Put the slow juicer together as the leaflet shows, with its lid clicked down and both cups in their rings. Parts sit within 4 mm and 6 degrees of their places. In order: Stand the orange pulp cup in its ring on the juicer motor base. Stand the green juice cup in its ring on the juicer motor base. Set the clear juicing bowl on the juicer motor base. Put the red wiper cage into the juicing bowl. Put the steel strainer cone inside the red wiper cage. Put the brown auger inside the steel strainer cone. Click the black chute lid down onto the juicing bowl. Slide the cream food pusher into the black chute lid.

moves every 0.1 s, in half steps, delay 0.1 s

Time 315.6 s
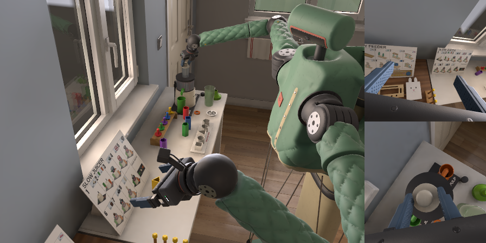C533 R507728781476589539585500553044e641647739 L479641404432557547551490585110e616682352

R505462494
R507442490
R511430487
R517428473e524504496
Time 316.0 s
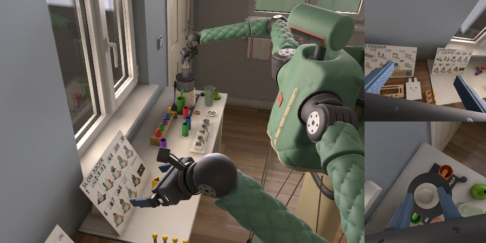C533 R507721780476589539585500553044e643647739 L479641404432557547551490585110e616682352

R532436451
R543448434
R551460422
R552474419
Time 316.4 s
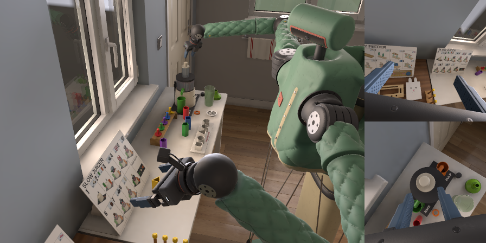C533 R513708771475589539585500553044e652646737 L479641404432557547551490585110e616682352

R552486419e542496487
R546494427e539498488
R535498446e524498492
R524500465e513498495
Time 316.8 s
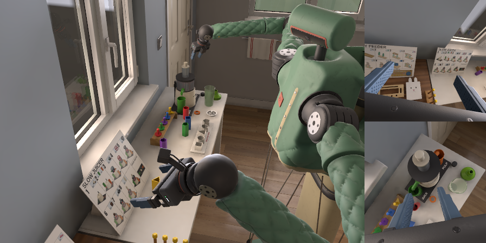C533 R524705754475588540585500553044e663645734 L479641404432557547551490585110e616682352

hold
R505502498
hold
hold
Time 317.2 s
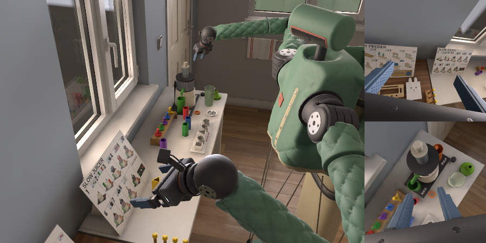C533 R526705750476589540585500553044e665644733 L479641404432557547551490585110e616682352

hold
R503496499
R504496497
R504496497
hold
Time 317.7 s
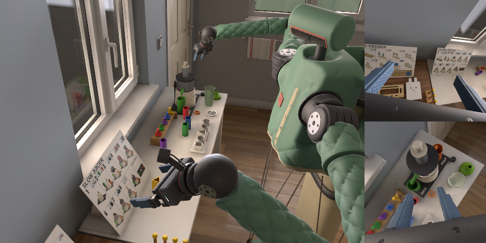C533 R527705750476589539585500553044e666644733 L479641404432557547551490585110e616682352

hold
hold
hold
hold
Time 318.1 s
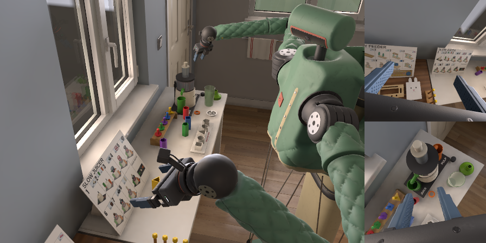C533 R527705750476589539585500553044e666644733 L479641404432557547551490585110e616682352

hold
hold
hold
hold
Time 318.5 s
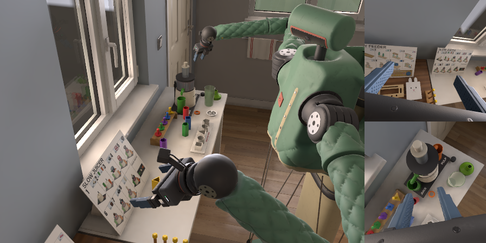C533 R527705750476589539585500553044e666644733 L479641404432557547551490585110e616682352

done
